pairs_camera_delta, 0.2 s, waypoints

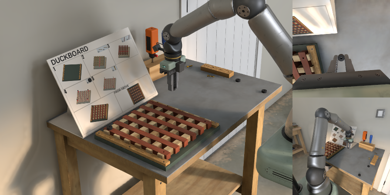R 107 -45 1893, 3 89 46, 64 -38 67, 19. Base. Camera 897, -4 -89 -46

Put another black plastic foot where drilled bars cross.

position x=-7 y=+25 z=-56 rotation rx=-0.2 ry=+0.0 rz=-0.1 grip=-19
